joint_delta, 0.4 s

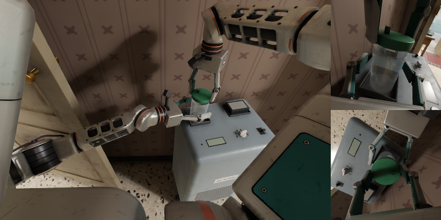R joints -12 137 43 88 -87 96 -145, 686 -382 863, 0 0 -100, 57 82 0, 76. L joints 90 -16 -70 62 -146 20 3, 689 -388 784, 38 -91 -17, -92 -38 0, 96. Torso joints 84. Camera 192 -226 1280, 70 -2 -72, -2 -100 0

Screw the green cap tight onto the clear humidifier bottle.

R500500500500500500500490 L500500500500501499500461
